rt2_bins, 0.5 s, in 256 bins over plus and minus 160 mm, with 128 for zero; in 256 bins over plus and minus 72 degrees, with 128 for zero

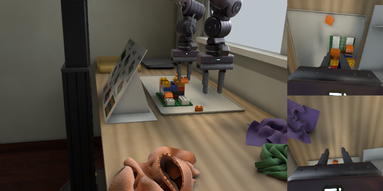R 355 -349 136, 0 0 -100, -100 3 0, 40. L 339 -81 116, 0 0 -100, -100 3 0, 30. Base. Camera -33 -1217 394, 16 94 -29, 99 -17 1

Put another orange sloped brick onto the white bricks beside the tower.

0 128 128 128 128 128 128 161 126 127 90 128 128 128 255 128 128 128
